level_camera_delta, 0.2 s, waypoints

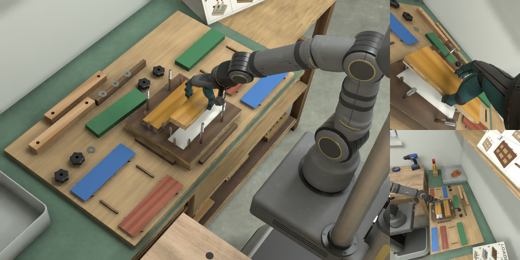R 84 1181 1060, 0 100 1, -80 0 60, 49, tips 12 8 104, 18 70 105, 3 71 106. Base. Camera 1326, 5 78 63, 100 -6 0

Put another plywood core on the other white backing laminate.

R499526497499500500485t502523496i500485498m500491499 B500500500
